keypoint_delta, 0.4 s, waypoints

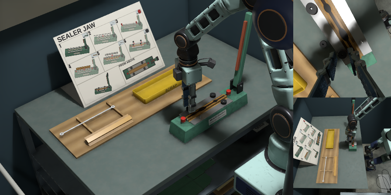R 73 1058 1305, 0 100 0, 37 0 -93, 30. Base. Camera 1151, -5 61 79, 100 8 0

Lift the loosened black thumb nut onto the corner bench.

R500500499528501484471500516 B500500500
